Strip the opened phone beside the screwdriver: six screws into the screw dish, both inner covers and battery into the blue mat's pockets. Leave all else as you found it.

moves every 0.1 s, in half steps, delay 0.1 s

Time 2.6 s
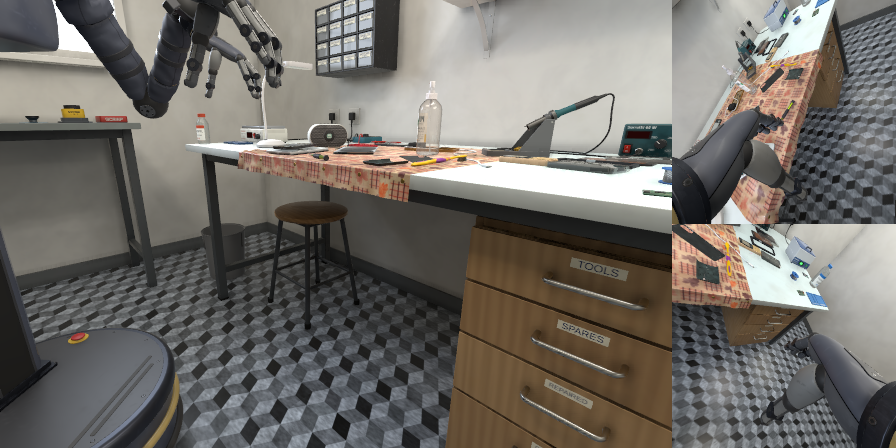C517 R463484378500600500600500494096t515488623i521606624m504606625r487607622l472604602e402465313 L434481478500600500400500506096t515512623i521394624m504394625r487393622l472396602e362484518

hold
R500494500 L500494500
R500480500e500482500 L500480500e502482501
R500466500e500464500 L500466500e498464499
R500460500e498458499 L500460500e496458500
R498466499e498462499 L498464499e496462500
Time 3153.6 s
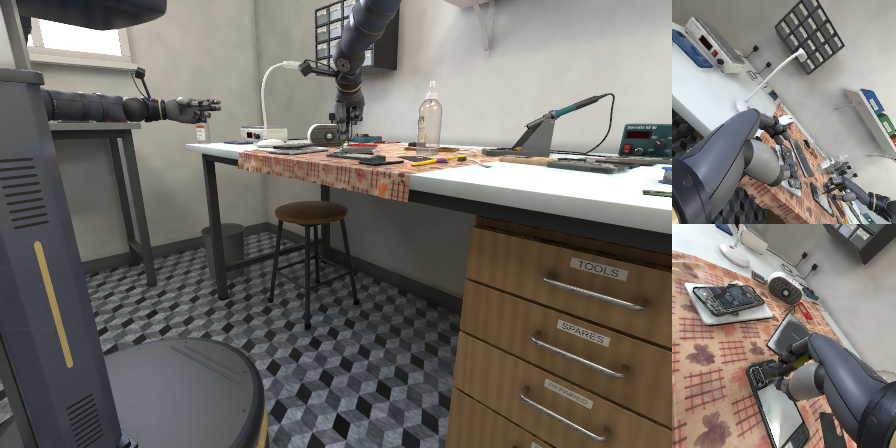C517 R503508491500599515508485599008t514536624i524560626m506558625r490543556l478542551e530422396 L403486529597500475475500403035t515478624i524428625m506428625r490460566l478461559e312483448

R497506498500558500500t501492500i500505500m500507500r500500504l500500503e491538513
R496506500500572500500r500499503l501498505
R496506502500578500500m500502501r500498506l500499503
R496506502500580500500i499500500r500498505l501498504e472542565
R496504502498580499500r500500503
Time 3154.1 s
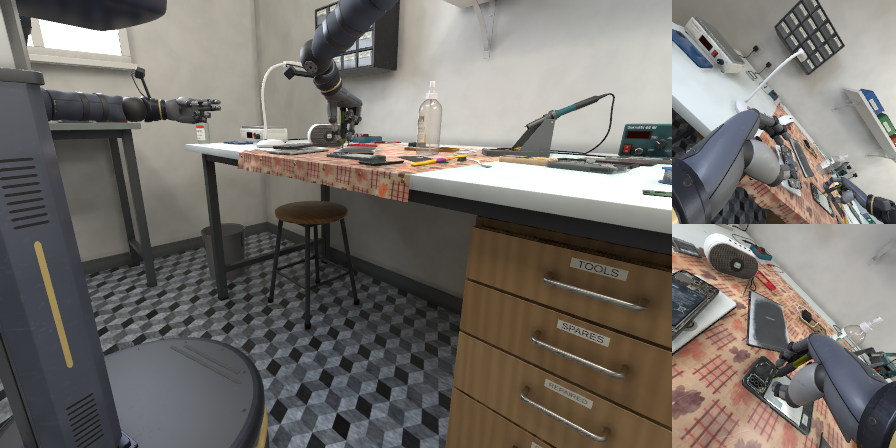C517 R503508491508599513563485576023t515528624i524566625m506566625r490541562l478540556e527432402 L403486529597500475475500403035t515478624i524428625m506428625r490460566l478461559e312483448

R496506502498580499500r500500502l501499503
R498506503498580499500r500500502e455540573
R498504503498578499500
R497504505500564500500l500500501
R498506503499548502500
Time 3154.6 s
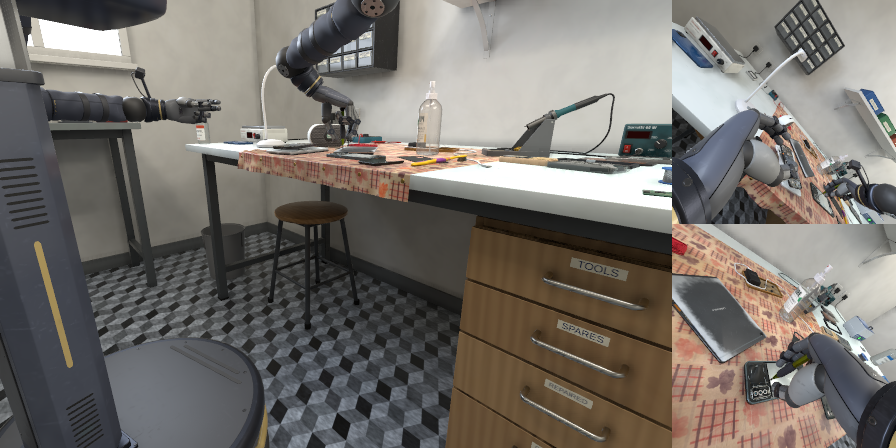C517 R502508492515599504598485515023t515528624i523566625m506566626r490541565l479539559e516442421 L403486529597500476476500403035t515478624i524428625m506428625r490460566l478461559e312483448

R500504500497528501500
Re492500512
hold
hold
hold
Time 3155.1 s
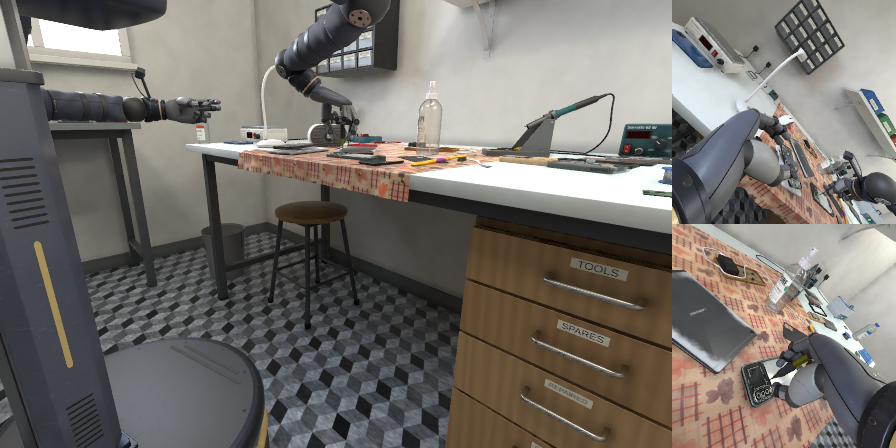C517 R502508492515599500599485498023t515528624i523566625m506566626r490541566l479539560e512445426 L403486529597500475475500403035t515478624i524428625m506428625r490460566l478461559e312483448

hold
hold
hold
hold
hold
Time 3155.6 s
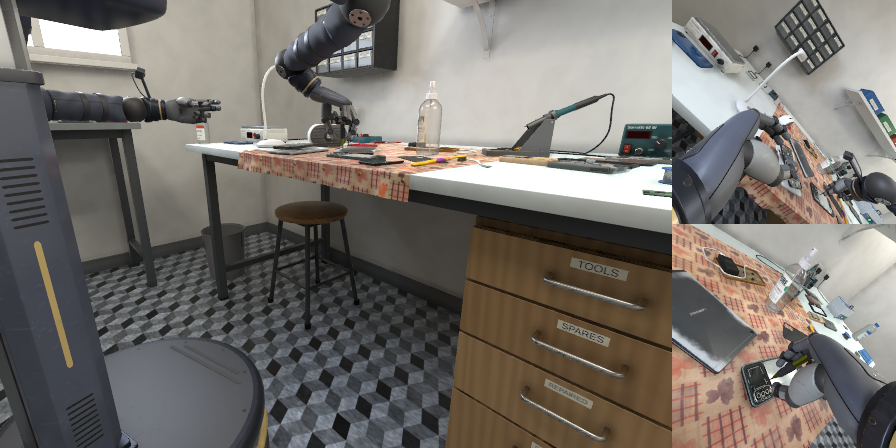C517 R502508492515599500599485498023t515528624i523566625m506566626r490541566l479539560e512445426 L403486529597500475475500403035t515478624i524428625m506428625r490460566l478461559e312483448

hold
hold
hold
hold
hold
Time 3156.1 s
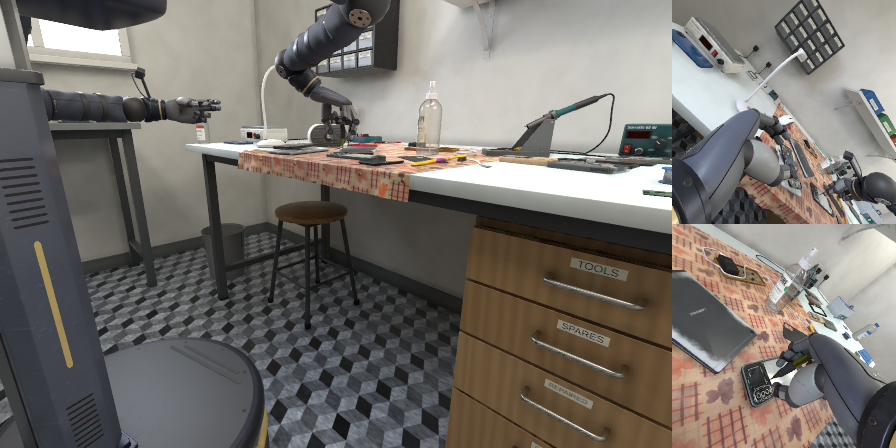C517 R502508492515599500599485498023t515528624i523566625m506566626r490541566l479539560e512445426 L403486529597500475475500403035t515478624i524428625m506428625r490460566l478461559e312483448

hold
hold
Rt500504500i500495500m500494500
hold
R501506503t500504500i500495500m500494499
Rt500503500i500495500m500494499
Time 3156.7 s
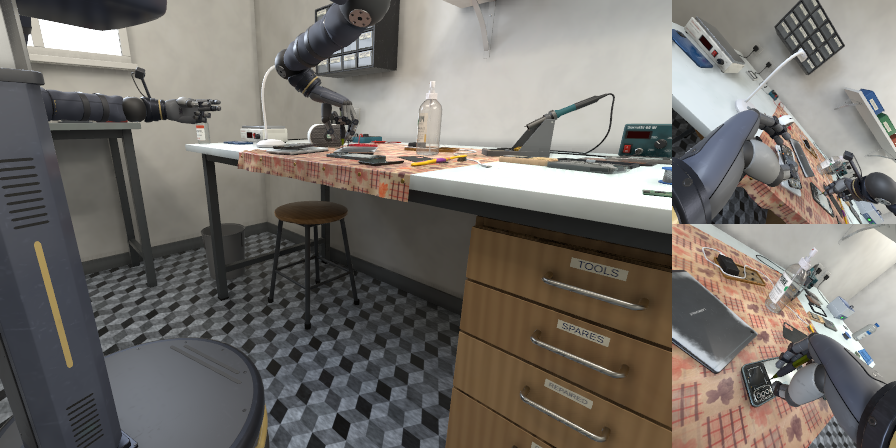C517 R502508492515599500599485498017t515530624i523562625m506562626r490541566l479539560e512445426 L403486529597500475475500403035t515478624i524428625m506428625r490460566l478461559e312483448

Rt500503500i500495500
Rt500503500i500495500m500499500
Rt500504500i500500499m500501500
Rt500504500i500501499
Rt500501499i499496499m500498499
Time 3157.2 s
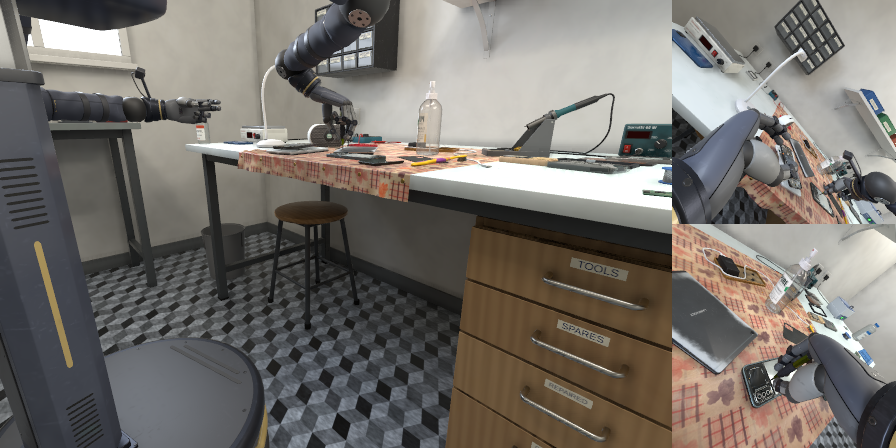C517 R502508492515599500599485498008t515535624i524558626m506558625r490541566l479539560e511445426 L403486529597500475475500403035t515478624i524428625m506428625r490460566l478461559e312483448

Rt501507497i499492498m500495498r500500499l500501498
Rt501513495i498489497m500492497r500500497l501500497
Rt501515494i498489496m500491496l501500497
Rr500500497l501501497
Rr500500497l501500497
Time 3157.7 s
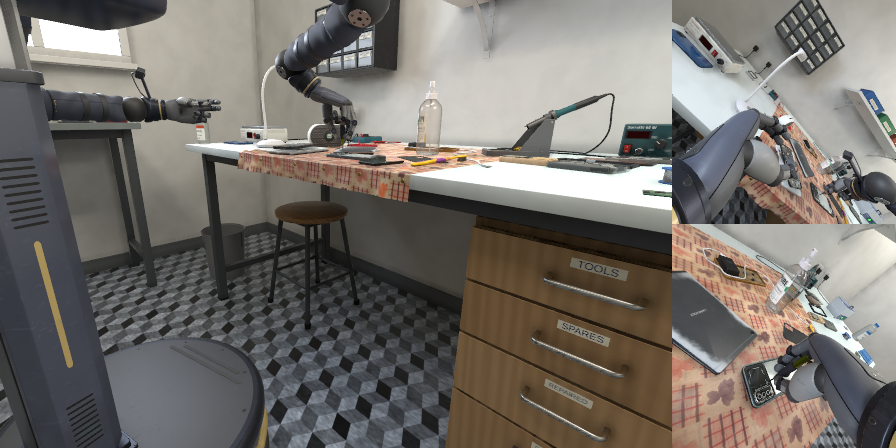C517 R502508492516599500599484498004t515538623i524556625m507556625r490541563l479539557e511445426 L403486529597500475475500403035t515478624i524428625m506428625r490460566l478461559e312483448

Rl500500498
R499508497t501514495r500500497l500500498
R499510497
R499512497r500501497l500501498
R501514498
R502514497499496502500
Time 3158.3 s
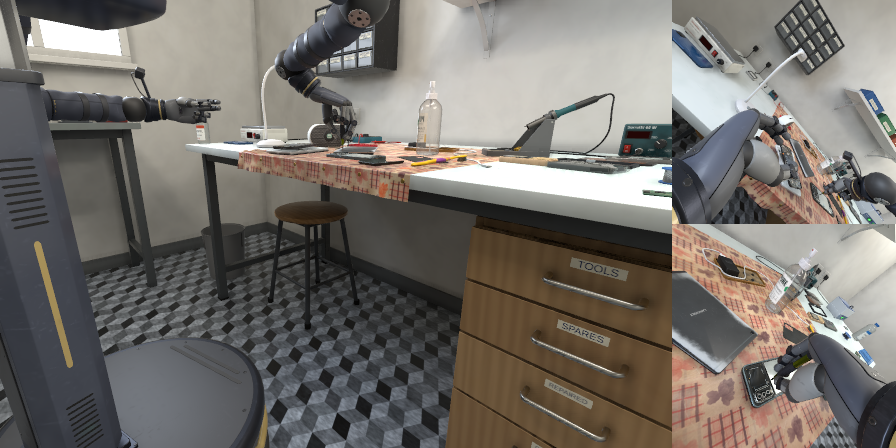C517 R502508492516599501599484498003t515538623i524556625m507556625r491541558l479540553e511445426 L403486529597500475475500403035t515478624i524428625m506428625r490460566l478461559e312483448

R500514496499492502500r499501498l500501499
R500514496499488502500
R500514496499484502500
R500514496499480502500
R500514496499476502500
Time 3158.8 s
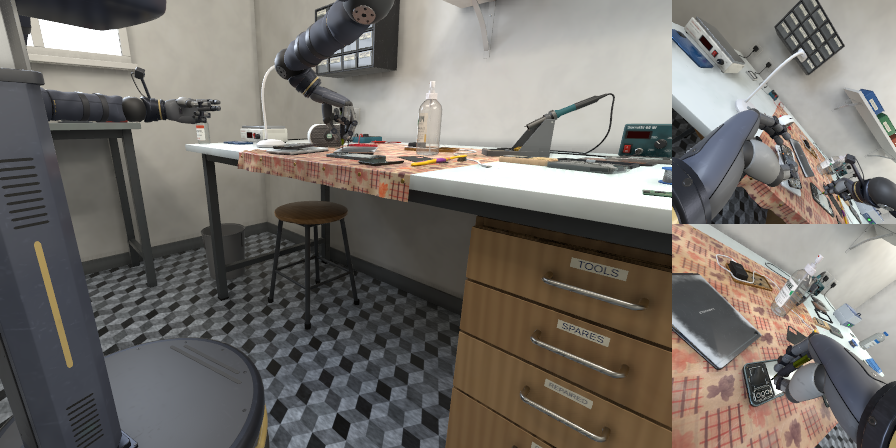C517 R502508492516599503598484508003t515538623i524556625m507556625r490542556l478541551e513444424 L403486529597500475475500403035t515478624i524428625m506428625r490460566l478461559e312483448

R500514496497476501500
R502514494497476501500e514490483
R502514494499476502500e515488481
R502514494499476502500
R502514494497476501500
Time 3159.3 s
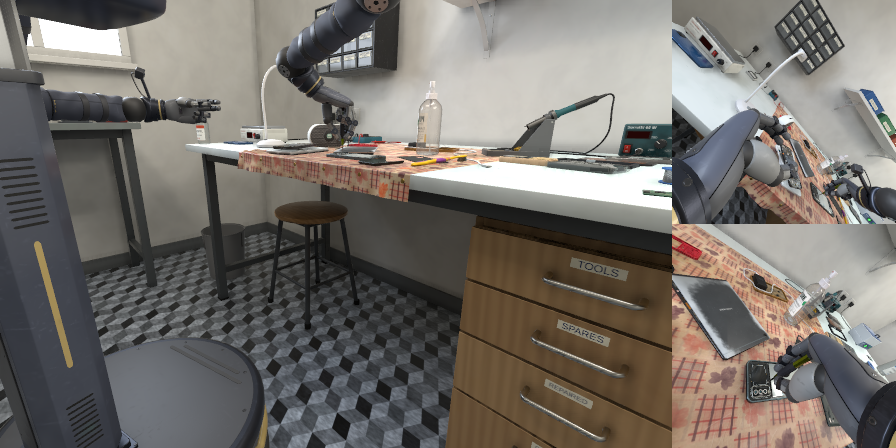C517 R502508492515599507594484530003t516538623i524556625m507556625r490542556l478541551e517441419 L403486529597500475475500403035t515478624i524428625m506428625r490460566l478461559e312483448

R502514497497476501500
R502514497496476502500
R502514494498476503500
R502514494499476502500
R502514494497476501500
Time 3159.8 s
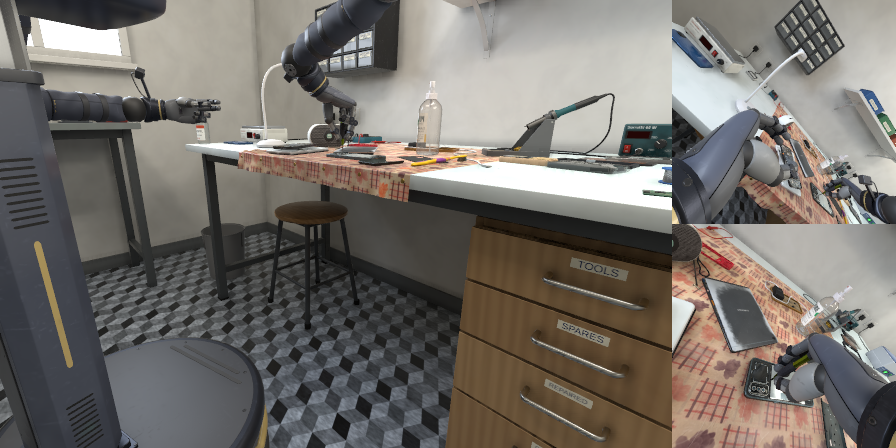C517 R502508491513599510585484551003t516538623i524556625m507556625r490542556l478541551e521439413 L403486529597500475475500403035t515478624i524428625m506428625r490460566l478461559e312483448

R502514494497476501500e512486482
R503514495497476501500
R503514495497476501500t502513495r500501500l500501500
R502514494497476501500
R503514495499476502500
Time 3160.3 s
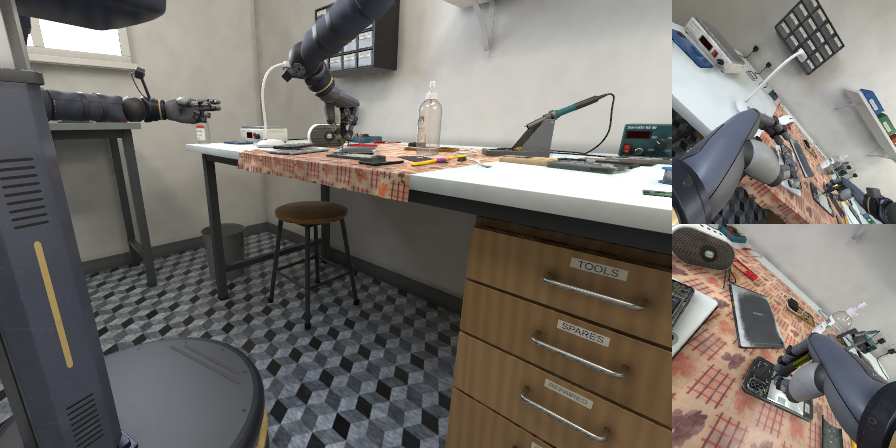C517 R503508491511599512571484568003t516538623i524556625m507556625r490542556l478542551e524435408 L403486529597500475475500403035t515478624i524428625m506428625r490460566l478461559e312483448

R503514495499476502500
R503514495497476501500
R503514495497476501500
R503514495497476501500
R503514495497476501500
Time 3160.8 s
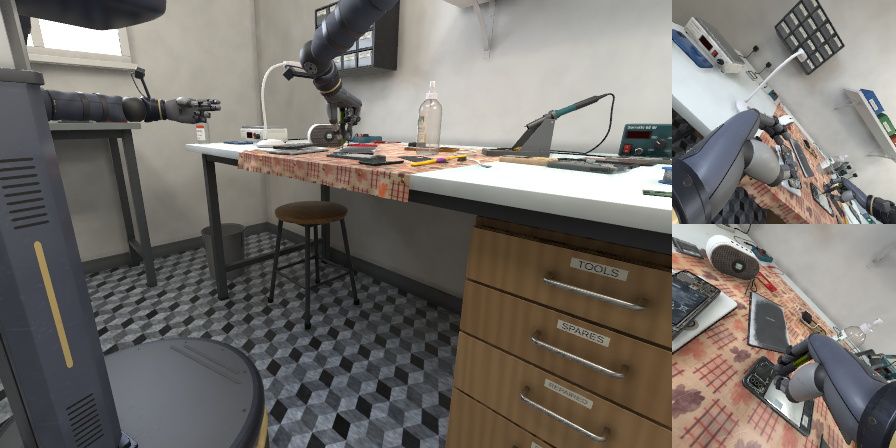C517 R503508491508599515554483583003t516538623i524556625m507556625r490543556l478542551e527432402 L403486529597500475475500403035t515478624i524428625m506428625r490460566l478461559e312483448

R503514495497476501500e505488489
R505514496497478501500e505488489
R505514496497478501500e504490491
R503514495497476501500
R505514496497476501500
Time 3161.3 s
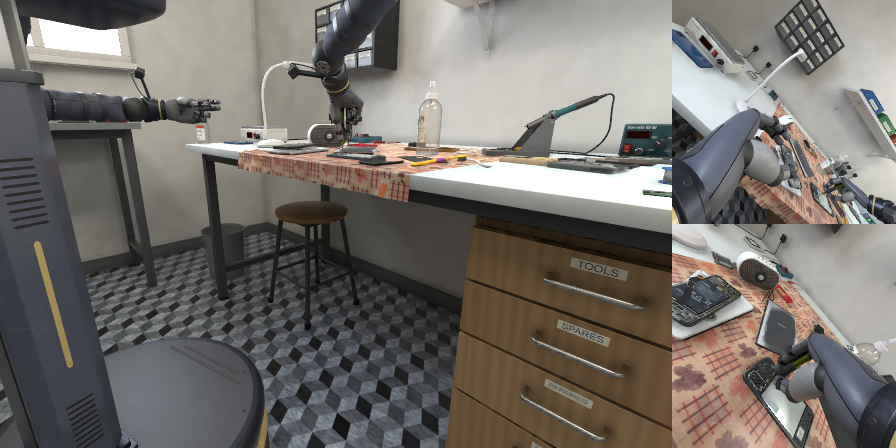C517 R503508491505599516534484593003t516538623i524556625m507556624r490543556l478542551e528429398 L403486529597500475475500403035t515478624i524428625m506428625r490460566l478461559e312483448

R505514496497476501500
R504514498497476501500
R504512498499478502500
R504512498499480502500
R504510498497484501500
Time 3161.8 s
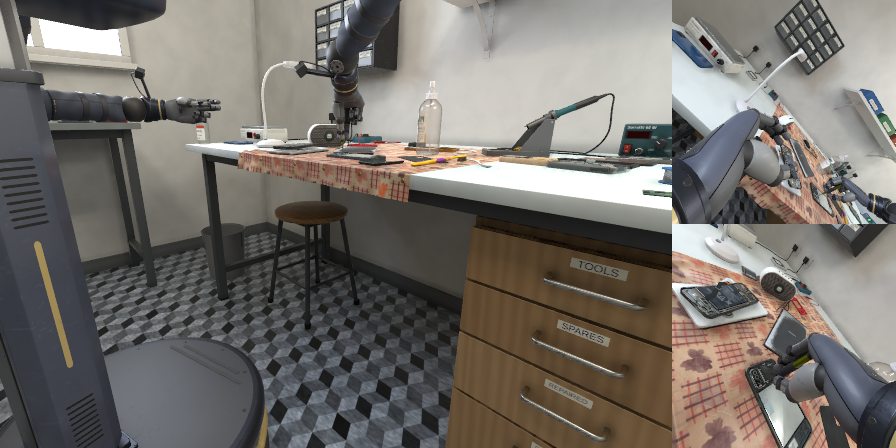C517 R503508491501599516513484598003t516538623i524556625m507556624r490543556l478542551e529425396 L403486529597500475475500403035t515478624i524428625m506428625r490460566l478461559e312483448

R502510497497488501500
R503510499498492499500
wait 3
R501506498t500509497i498493497m499496498
Rt500502500i500498500m500499500
R503504499t500499500i500501500m500501500
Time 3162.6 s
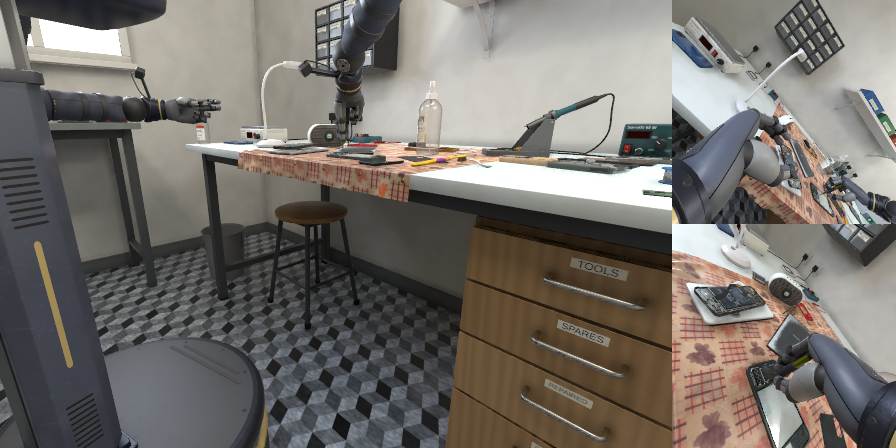C517 R503508491500599516505484599004t516537623i524556625m506556625r490543556l478542551e530422396 L403486529597500475475500403035t515478624i524428625m506428625r490460566l478461559e312483448

R503504499499504502500t500498500i500502500m501502500
R501504498499518502500t500497500i500504500m500503500
R498504499500538500500t500494500i500507500m500506500r500500501l500500501e496524502
R496506500500558500500t500493501i500508500m500508500r500499502l501498503
R497506501500572500500t500495501i499505500m500506500r500498506l501497504
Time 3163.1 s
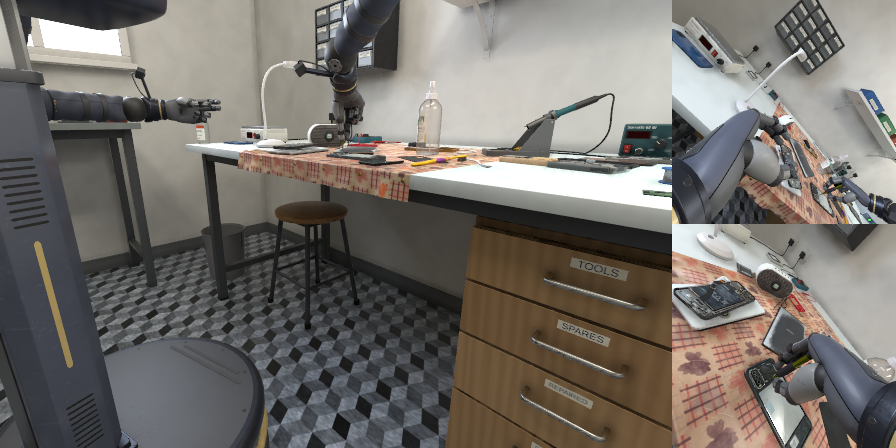C517 R503508491503599515525485596015t516532624i524563626m507561625r490543557l478542552e529425396 L403486529597500475475500403035t515478624i524428625m506428625r490460566l478461559e312483448

R496504502498578499500t499497501r500499504l500499504
R494504501498580499500l500499502e474540566
R496506502500580500500r500500502l500500502
R498504503500580500500e461536575
R496504502498580499500r500500502l501500502
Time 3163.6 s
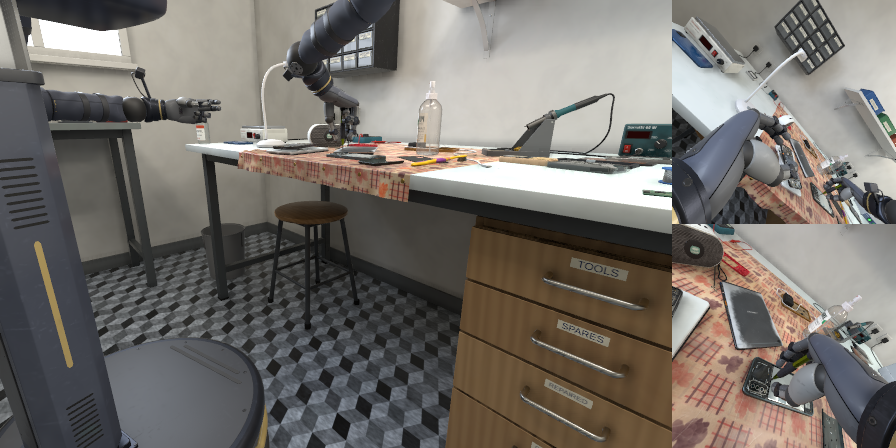C517 R503508491511599510583485554023t515528625i524566626m507566625r490541562l478540556e523436409 L403486529597500475475500403035t515478624i524428625m506428625r490460566l478461559e312483448

R497504505498578499500r500500502
R497504505498564499500r500500502l500500502
R498504503498548499500
R500504500500528500500r500499501l500500501e480510523
Rr500499501
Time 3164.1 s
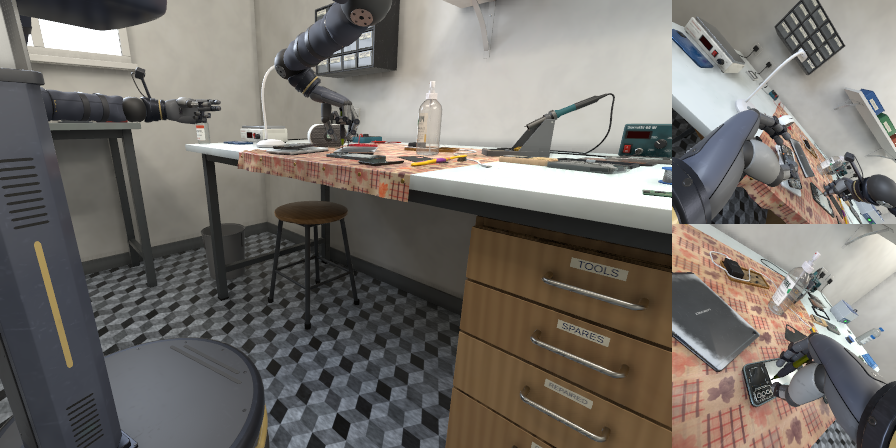C517 R502508492515599501599485500023t515528625i524566626m507566625r490541565l478540559e512445425 L403486529597500476476500403035t515478624i524428625m506428625r490460566l478461559e312483448

hold
hold
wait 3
Rt500506500i500494500m500496501
hold
Rt500506500i500494500m500495500
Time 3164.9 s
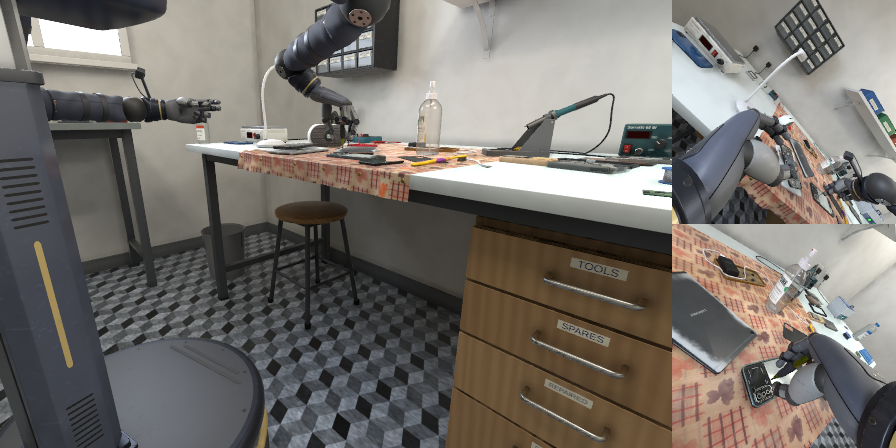C517 R502508492516599501599484498018t515530625i524563626m507564626r490540566l478539559e512445426 L403486529597500475475500403035t515478624i524428625m506428625r490460566l478461559e312483448

Rt500506500i500494500m500494500
Ri500495500m500494500
Rt500503499i500498499m500499499
Rt501507497i499496498m499498498r500500499l501500499
Rt501513495i498494497m499495497r500500497l501500497
Rt502515494i498492497m499494497
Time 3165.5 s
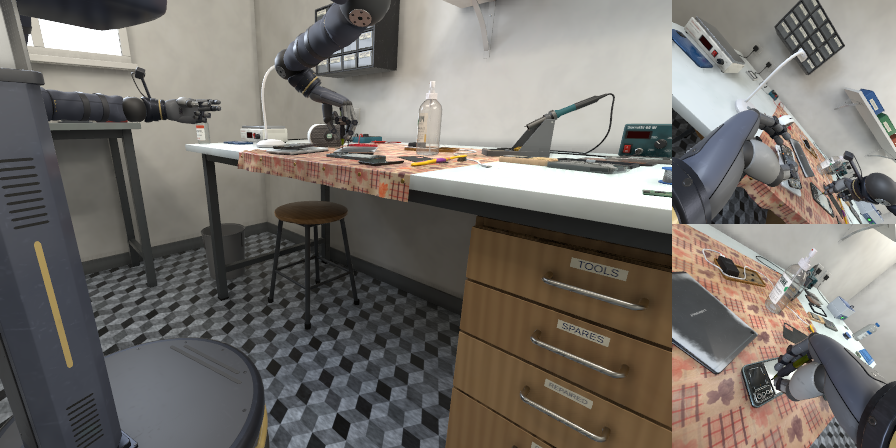C517 R502508492516599501599484498006t515537624i524558625m506558625r490540565l479539559e512445426 L403486529597500475475500403035t515478624i524428625m506428625r490460566l478461559e312483448

Rt502515494i498492497m500494497r500500497
R501506498t502516494i499490497m500494497r500500497l501500498
R501508498l501501498
R502510497r500500497l500500498
R501512498r500500497l500500498
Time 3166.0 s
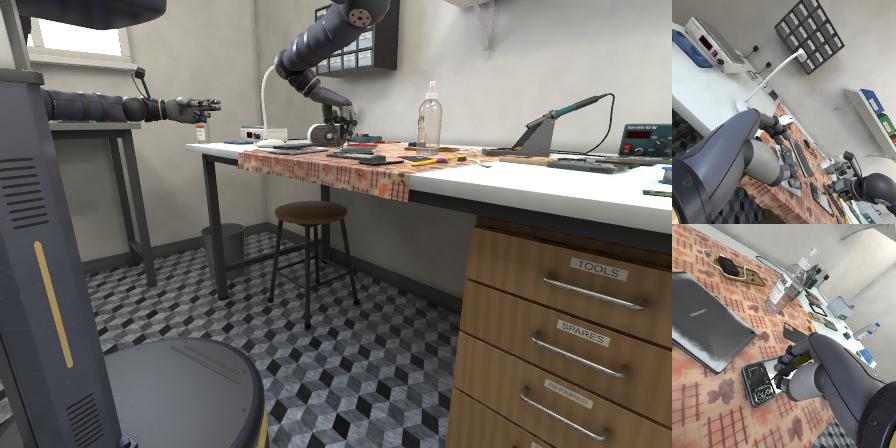C517 R502508492516599502599484498003t515538624i524557625m506557624r490540561l479540555e512445426 L403486529597500475475500403035t515478624i524428625m506428625r490460566l478461559e312483448

R501514498
R502514497497496501500m500495498r500501498l500501498
R502514497497490501500
R502514497499486502500
R502514497499482502500r500501499l500501499
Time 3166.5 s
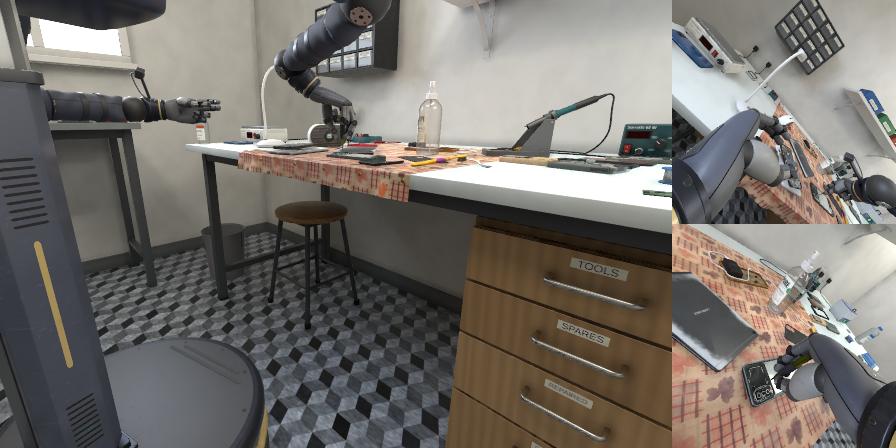C517 R502508492516599502599484503003t515538624i525557625m506557624r490541558l479541552e512445425 L403486529597500475475500403035t515478624i524428625m506428625r490460566l478461559e312483448

R503514495499478502500
R503514495499478502500
R503514495497478501500i497491496r499501499
R500514496497476501500e515488484
R503514495497476501500
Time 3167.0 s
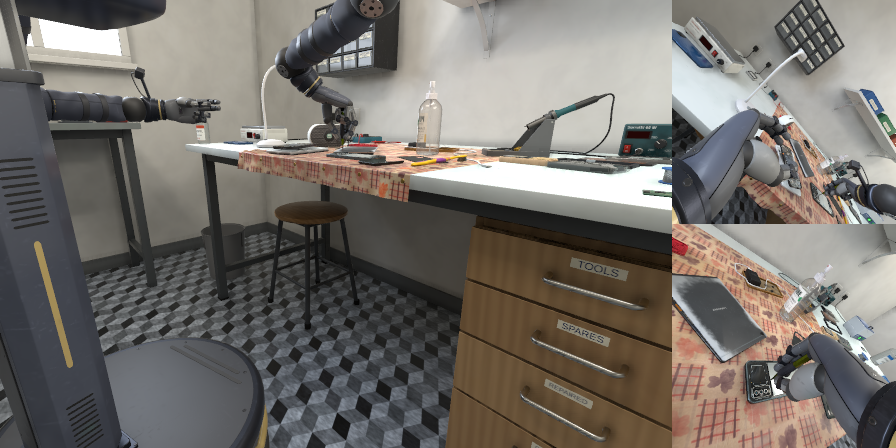C517 R502508492515599505596484523003t515538624i524557625m506557624r490542556l478542551e516443421 L403486529597500475475500403035t515478624i524428625m506428625r490460566l478461559e312483448

R503514495499476502500
R503514495499476502500
R503514495497476501500
R503514495497476501500
R503514495497476501500
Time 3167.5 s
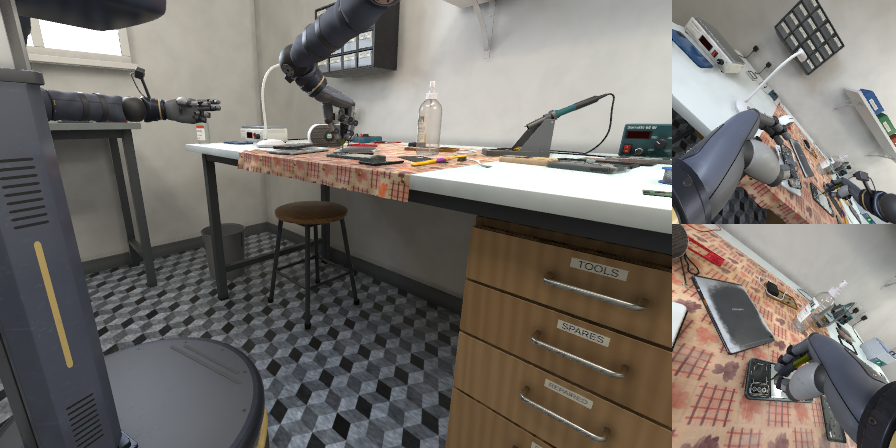C517 R502508491513599509588484544003t515538624i524557625m506557624r490542556l478542551e520440415 L403486529597500475475500403035t515478624i524428625m506428625r490460566l478461559e312483448

R503514495497476501500
R503514495499476502500e510488480
R503514495499476502500
R503514495497476501500
R503514495497476501500
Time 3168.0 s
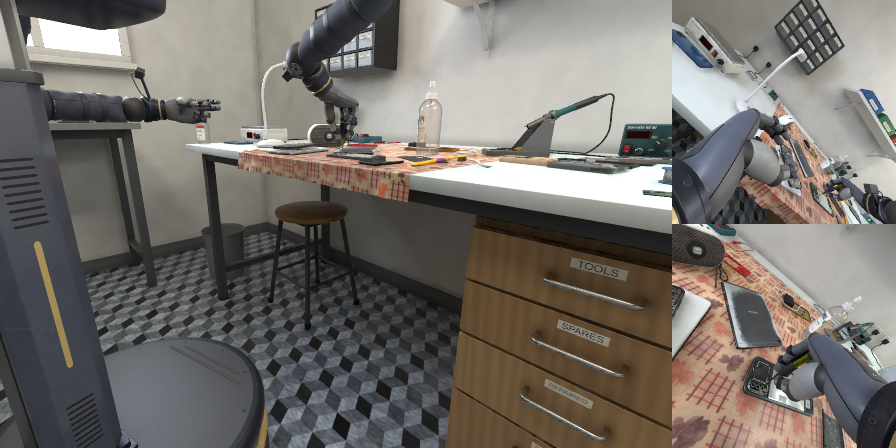C517 R502508491511599511576484563003t515538624i524557625m506557624r490542556l478542551e523436410 L403486529597500475475500403035t515478624i524428625m506428625r490460566l478461559e312483448

R503514495497476501500
R503514495499476502500
R503514495499478502500
R503514495497478501500
R504514498498476499500e507488485
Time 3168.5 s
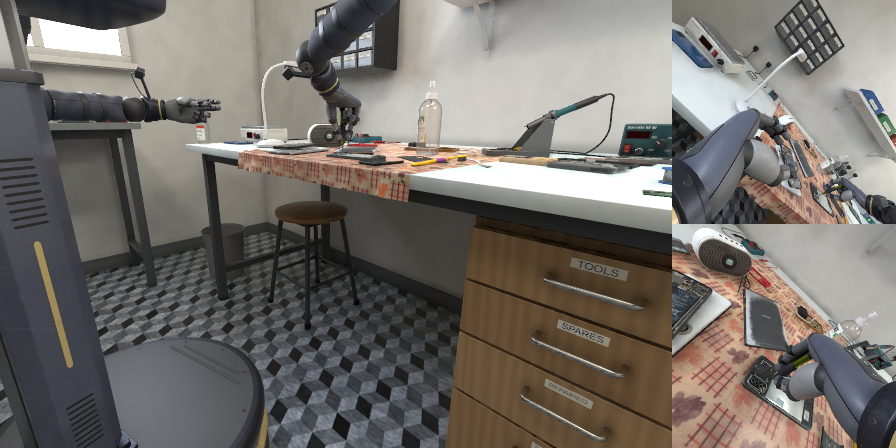C517 R503508491508599514561484578003t515539624i524558625m506557624r490542556l478542551e526433403 L403486529597500475475500403035t515478624i524428625m506428625r490460566l478461559e312483448

R504514498498476499500
R505514496497476501500
R505514496499476502500t501515494i498489496m500496499r500501499
R505514496499476502500
R504514498497476501500
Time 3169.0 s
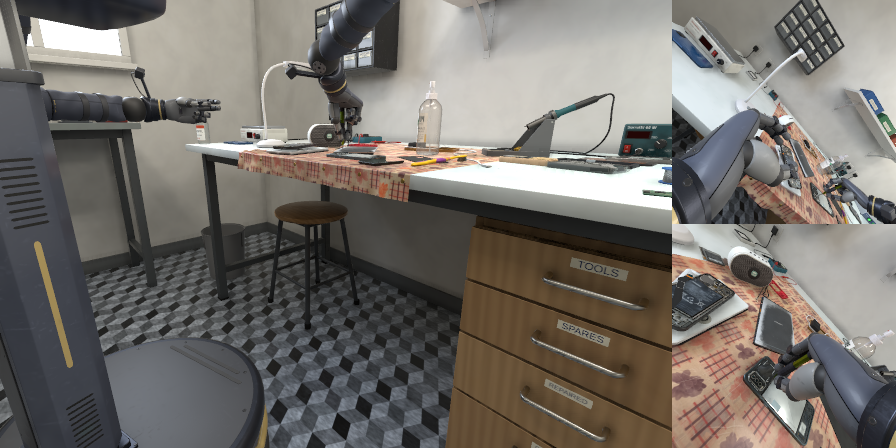C517 R503508491506599515541484590003t515539624i524557625m506557624r490542556l478542551e528430399 L403486529597500475475500403035t515478624i524428625m506428625r490460566l478461559e312483448

R504514498497476501500
R504514498497476501500
R504514498497478501500
R504512498499478502500
R504512498499478502500e503484499
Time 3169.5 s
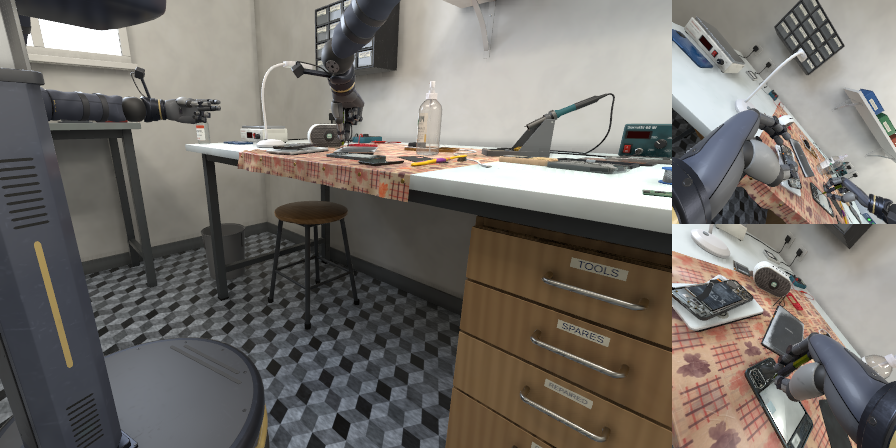C517 R503508491502599516520484597003t515539623i524557625m506557625r490543556l478542551e529426396 L403486529597500475475500403035t515478624i524428625m506428625r490460566l478461559e312483448

R504510498498480499500e502482504
R503510499498484499500
R503508499499490502500
R503508499499494502500
hold
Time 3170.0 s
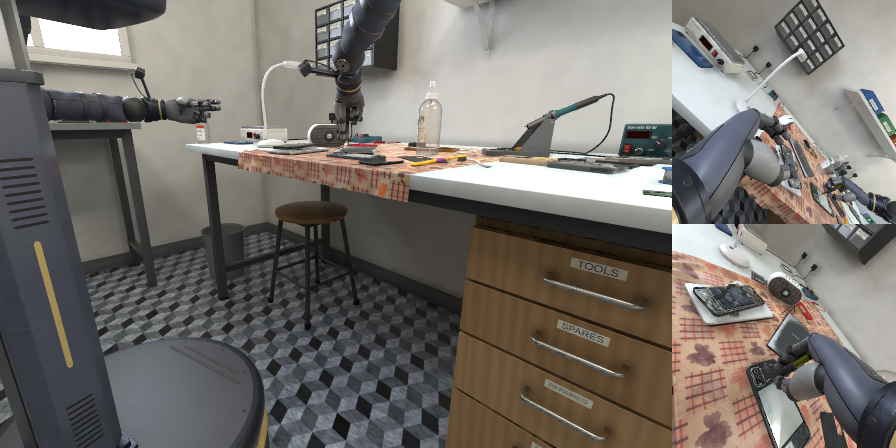C517 R503508491500599516506484599003t515538623i524557625m506557625r490543556l478542551e530422396 L403486529597500475475500403035t515478624i524428625m506428625r490460566l478461559e312483448

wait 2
R501506498t501508497i499495498m500498499
Rt501500500i500499500m500499500
R503504499t500499500i500502500m500501500
R500504500498504499500t500498500i500503500m500503500
R500504500498518499500t500497500i500504500m500504500
R498504499500536500500t500493500i500507500m500507500r500499502l500499501
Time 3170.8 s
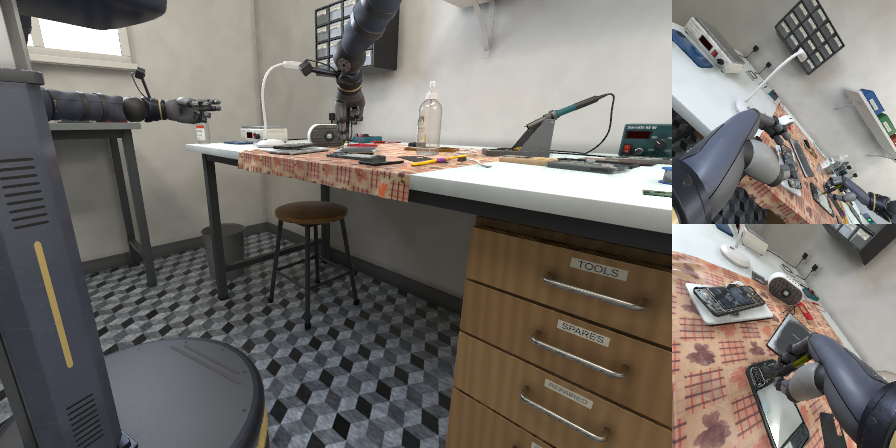C517 R503508491500599515506485599008t515536624i524559625m506558625r490543556l478542551e530422397 L403486529597500475475500403035t515478624i524428625m506428625r490460566l478461559e312483448

R498504499500558500500t500493500m500506500r500498506l500500503e491538513
R497504501500574500500r500499504l500499503
R493504503500578500500r500499503l501498506
R493504503500580500500r500499505e473542564
R496504502500580500500l500500503
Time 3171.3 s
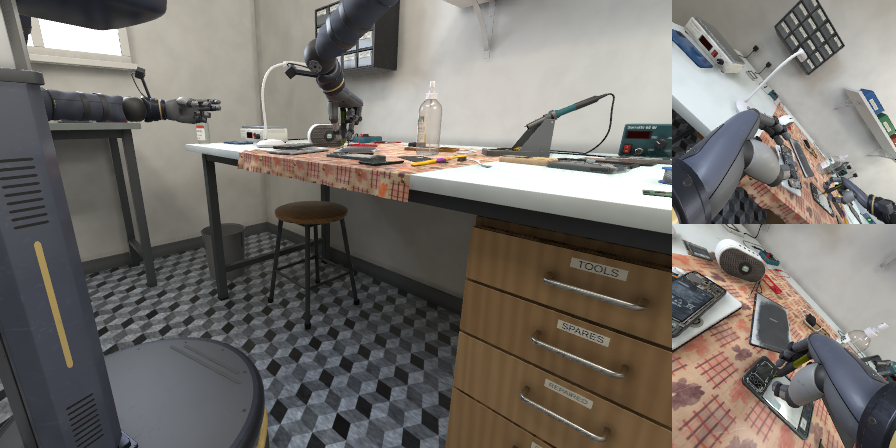C517 R503508491507599513557485581022t515529624i524566625m506566625r490541560l478540555e527432402 L403486529597500475475500403035t515478624i524428625m506428625r490460566l478461559e312483448

R498504503498580499500t500499501r500500504l500500502e461538575
R498504503498580499500
R498504503498578499500
R498504503498564499500e457528556
R498504503498548499500
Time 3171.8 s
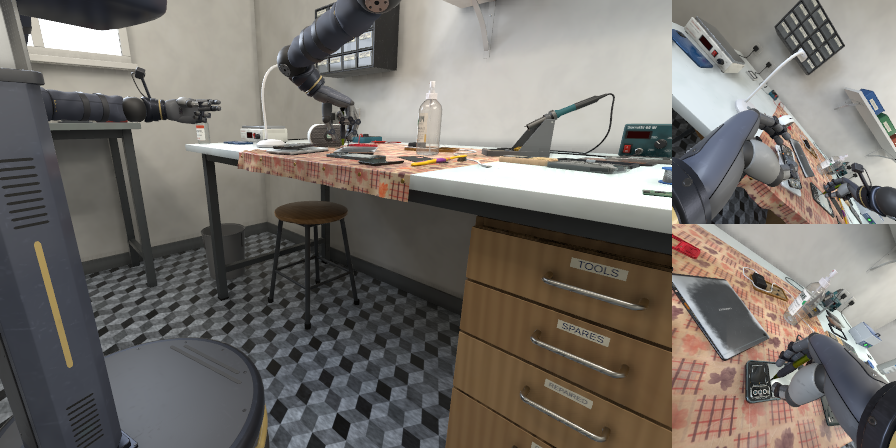C517 R503508492514599505597485521023t514528625i524566625m506566625r490540566l478539559e516442421 L403486529597500475475500403035t515478624i524428625m506428625r490460566l478461559e312483448

R499504502500528500500
hold
hold
hold
R500504500
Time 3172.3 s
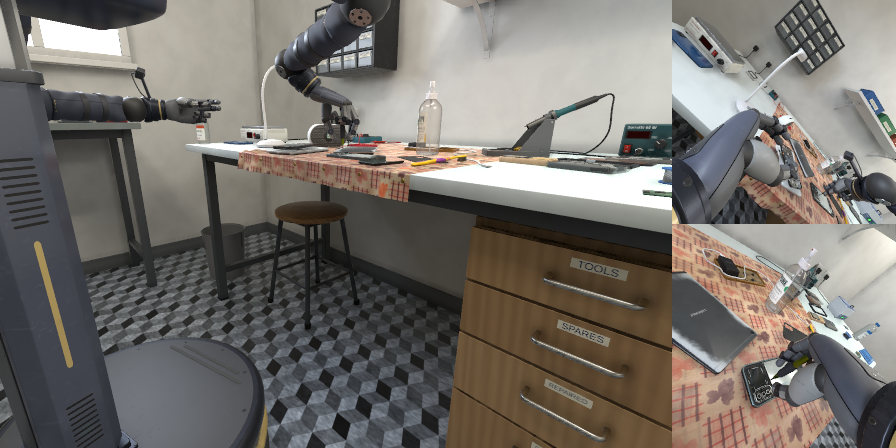C517 R502508492515599501599485498023t514528625i524566625m506566625r490540566l478539559e512445426 L403486529597500475475500403035t515478624i524428625m506428625r490460566l478461559e312483448

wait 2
Rt501506500i499495500m500496501
hold
Rt500506500i500494500m500495500
Rt500506500i500494500m500494500
Ri500495500m500494500
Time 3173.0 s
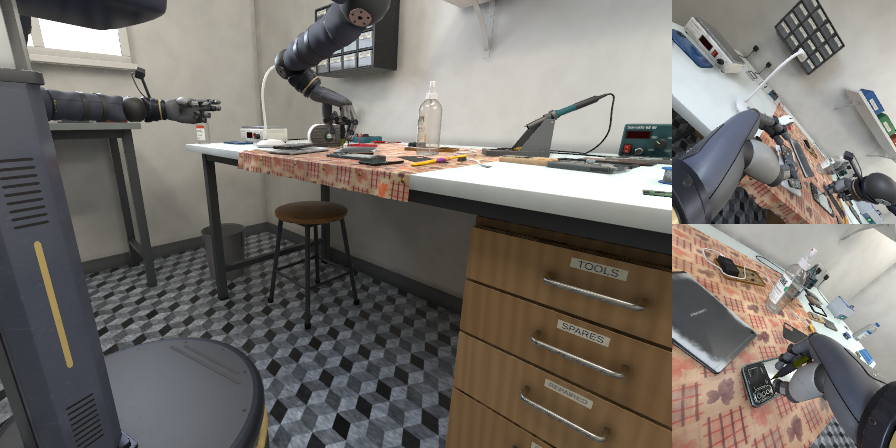C517 R502508492515599501599485498012t515534625i524561626m506561626r490540566l478539559e512445426 L403486529597500475475500403035t515478624i524428625m506428625r490460566l478461559e312483448

Rt500504499i500498499m500498499
Rt501508497i499496498m500497498r500500498l501500499
Rt502514494i498493497m499494496r500500497l501500497
Rt502515494i498492497
Rt502515494m499494497r500500497
R501506498t501516494i499490496m500494497r500500497l501501498
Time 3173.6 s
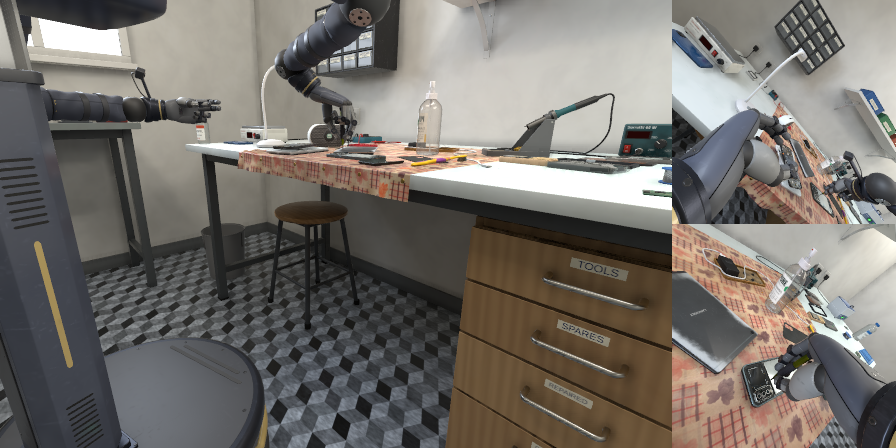C517 R502508492515599501599485498004t515538624i523558625m506557624r490540563l479539557e512445426 L403486529597500475475500403035t515478624i524428625m506428625r490460566l478461559e312483448

R501508498l501501498
R501510498i498491497r500500497l500500498
R501512498m500495498l500500498
R501512498499498502500r500501497l500500498
R501514498499496502500
